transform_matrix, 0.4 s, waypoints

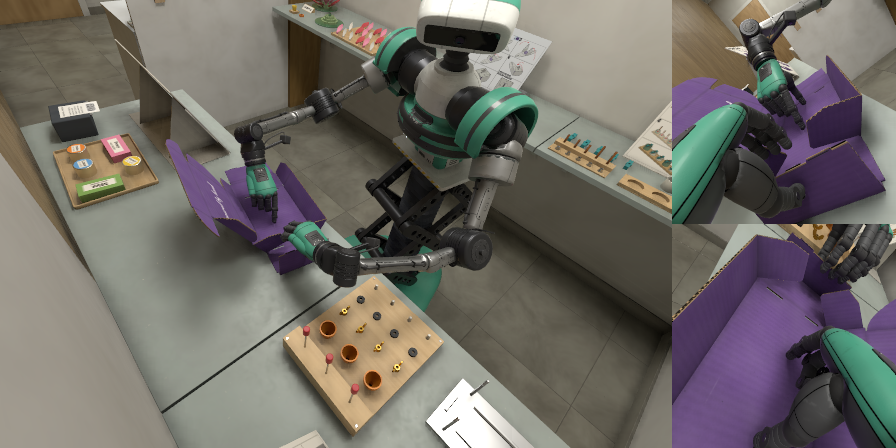R 562 -42 835, 1 0 -100, 0 100 0, 61, tips 15 -5 124, 15 98 125, 6 43 74, -10 40 66, -22 39 59. L 539 163 885, 7 -45 -89, -15 88 -46, 41, tips 15 -18 124, 21 -73 125, 4 -75 125, -13 -77 122, -27 -77 109. Base. Camera 779 671 1574, -37 -57 -73, -89 45 11
right matrix: -1.000 0.003 0.010 0.562 0.003 1.000 0.004 -0.042 -0.010 0.004 -1.000 0.835; gripper: 0.061; thumb: 0.015 -0.005 0.124; index: 0.015 0.098 0.125; middle: 0.006 0.043 0.074; ring: -0.010 0.040 0.066; little: -0.022 0.039 0.059
left matrix: -0.986 -0.147 0.072 0.539 -0.164 0.877 -0.451 0.163 0.003 -0.457 -0.890 0.885; gripper: 0.041; thumb: 0.015 -0.018 0.124; index: 0.021 -0.073 0.125; middle: 0.004 -0.075 0.125; ring: -0.013 -0.077 0.122; little: -0.027 -0.077 0.109
base: 0.000 0.000 0.000

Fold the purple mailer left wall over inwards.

right matrix: -1.000 0.006 0.002 0.561 0.006 1.000 0.003 -0.043 -0.002 0.003 -1.000 0.822; gripper: 0.046; thumb: 0.016 0.008 0.126; index: 0.016 0.094 0.126; ring: -0.010 0.040 0.065; little: -0.021 0.039 0.059
left matrix: -0.991 -0.130 0.045 0.539 -0.137 0.929 -0.343 0.168 0.002 -0.346 -0.938 0.877; gripper: 0.027; thumb: 0.015 -0.025 0.124; index: 0.021 -0.065 0.125; middle: 0.004 -0.067 0.125; ring: -0.013 -0.068 0.122; little: -0.027 -0.070 0.109
